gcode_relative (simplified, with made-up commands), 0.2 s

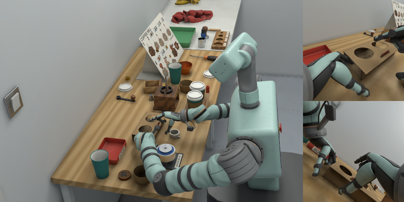R 446 -281 68, 65 14 -75, 76 -10 64, 55, tips 13 -6 104, 12 88 104, 5 36 62. L 494 -224 15, -28 -61 -74, -93 36 4, 57, tips 13 11 103, 12 -80 106, 5 -37 62. Base. Camera 72 1201 1182, 22 -81 -54, -97 -22 -6

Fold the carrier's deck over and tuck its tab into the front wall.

T1 G91 G1 X-0.4 Y-13.0 Z19.3 A1.2 B6.4 C0.0 S60.0
T1 M100 (thumb) -1.1 0.4 0.4
T2 G91 G1 X0.3 Y2.3 Z6.5 A0.0 B0.0 C0.0 S53.1
T2 M100 (index) 1.0 -1.1 -0.3
